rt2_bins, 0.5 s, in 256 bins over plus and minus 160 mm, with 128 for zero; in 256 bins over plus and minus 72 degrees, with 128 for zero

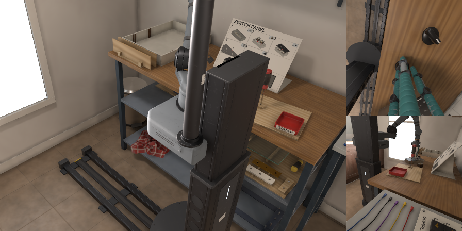R 366 -348 881, 1 0 -100, 87 -50 1, 34. Base. Camera -543 791 1745, 54 -59 -60, -72 -70 5

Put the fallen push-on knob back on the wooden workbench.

0 129 128 169 128 128 128 152 128 128 128
